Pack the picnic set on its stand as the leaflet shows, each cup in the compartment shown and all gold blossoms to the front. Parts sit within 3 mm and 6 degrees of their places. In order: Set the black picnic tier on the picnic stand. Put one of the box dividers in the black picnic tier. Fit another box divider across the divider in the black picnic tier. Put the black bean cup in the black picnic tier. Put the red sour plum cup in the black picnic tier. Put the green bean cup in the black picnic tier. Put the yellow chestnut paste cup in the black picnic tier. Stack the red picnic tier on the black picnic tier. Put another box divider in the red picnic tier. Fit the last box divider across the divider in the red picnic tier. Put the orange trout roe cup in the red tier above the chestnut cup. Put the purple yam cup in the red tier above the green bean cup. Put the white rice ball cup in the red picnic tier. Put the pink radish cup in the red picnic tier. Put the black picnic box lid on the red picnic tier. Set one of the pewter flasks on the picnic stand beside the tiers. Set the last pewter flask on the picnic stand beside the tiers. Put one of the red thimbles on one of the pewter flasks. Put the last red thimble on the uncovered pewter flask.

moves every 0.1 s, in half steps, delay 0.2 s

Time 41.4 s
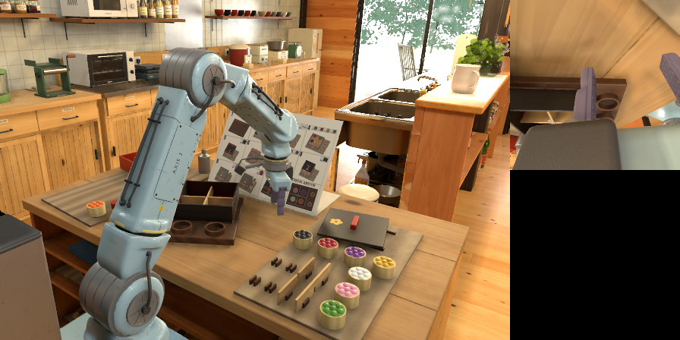C521 R516616491501600501520500402061e471526434

R547520469
R526516483
hold
R502502498
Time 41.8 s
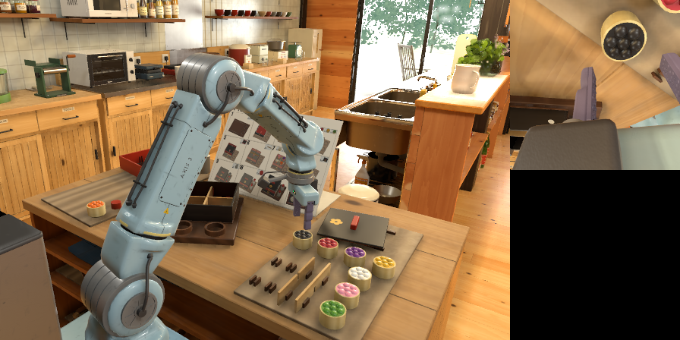C521 R529620483500600501526500404061e479528433

R500500500
hold
R500502500
R500514500
R500528500
R502538498
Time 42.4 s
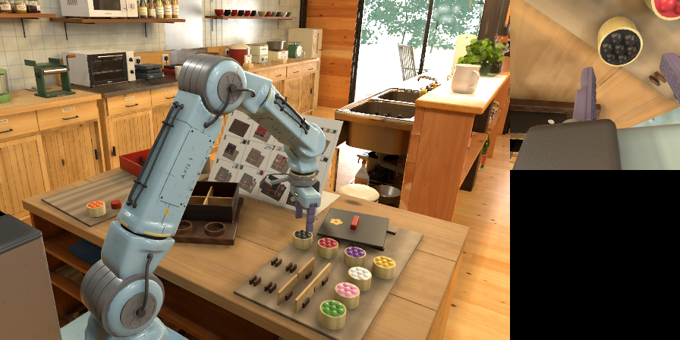C521 R530621482501600501526500404061e480529433

R502540498e520512505
R502534498
R500526496
R500518496
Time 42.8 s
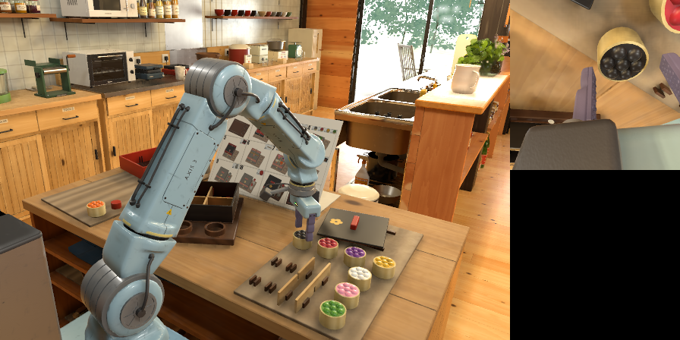C521 R530629482501600500526500403061e483531434

R500512498
hold
hold
R500500500500498500485
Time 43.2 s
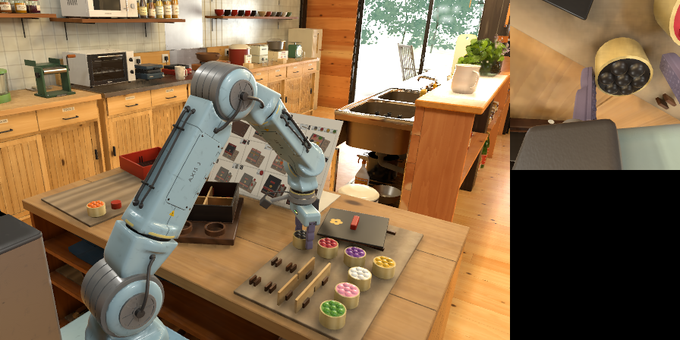C521 R530633481501600500526500403061e485532435

hold
hold
hold
hold
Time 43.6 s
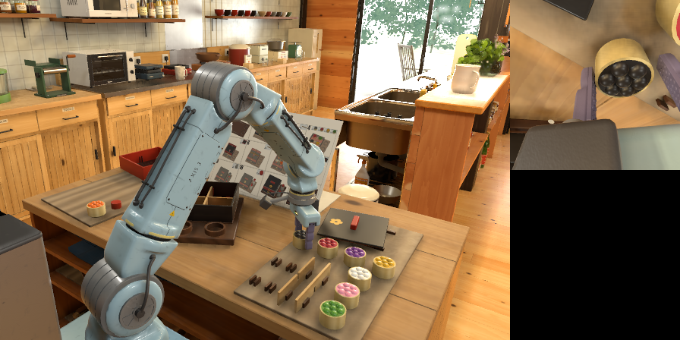C521 R530633481501600500527500404053e485532435

hold
R500482500
R496462504
R480442513500496500500
R461430527500494500500
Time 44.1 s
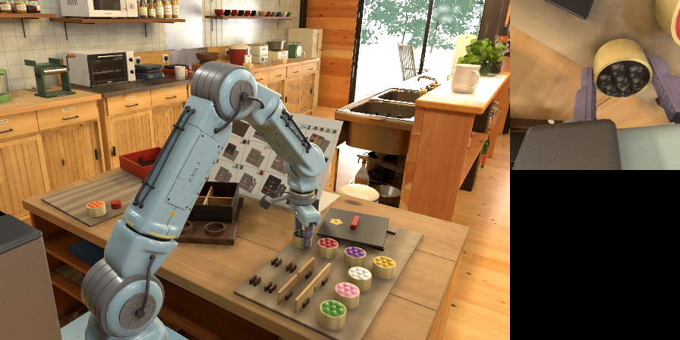C521 R530632481501600500527500404049e484532435

R445434540500490500500
R431448550500486500500
R422462556500486500500
R420468556500486500500
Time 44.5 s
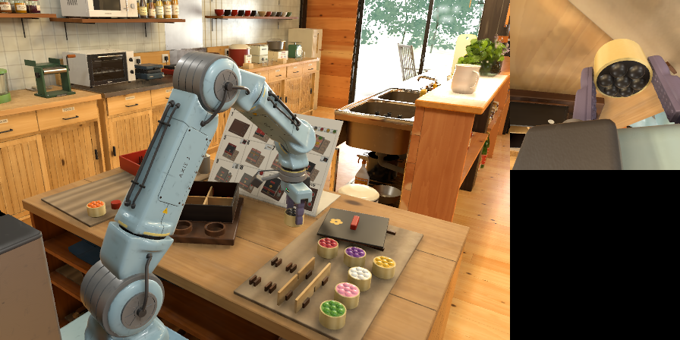C521 R522618487501600501531501405049e476527432

R420478558500486500500
R416482560500486500500
R416488560500486502500
R416492560500484502500
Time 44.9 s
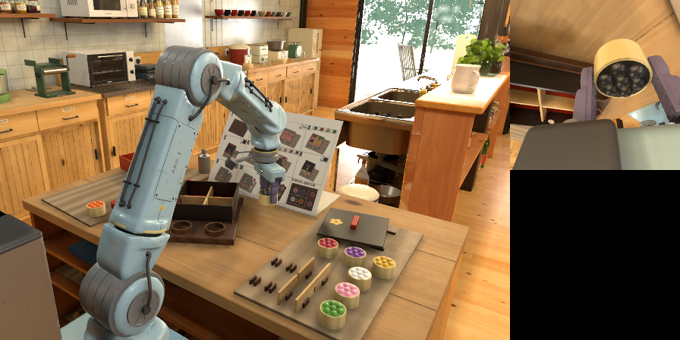C521 R505611499501600501541500409049e468525434

R416494560500484500500
R414496560500486500500
R416500560500486500500
R416504560500486500500
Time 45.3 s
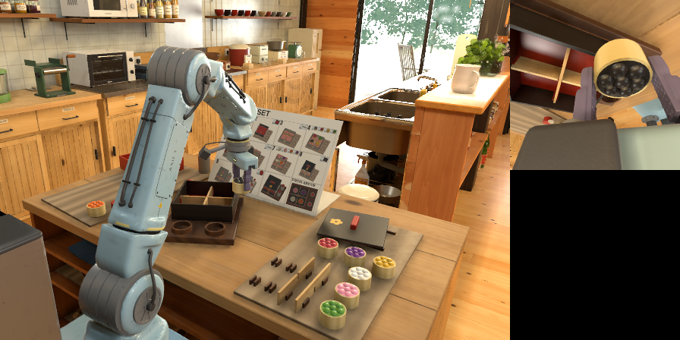C521 R486609512500600501552500414049e463526440

R416506560502486500500
R418510560502486500500
R426514554500488500500
R437518546500492500500
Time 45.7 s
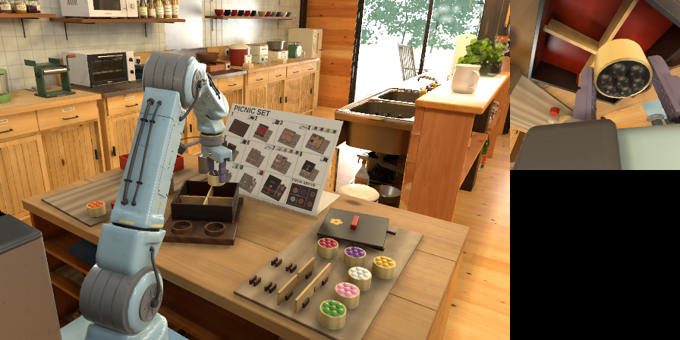C521 R467609525500600501560500420049e458530449

R457516531
R476514517
R490508508
hold
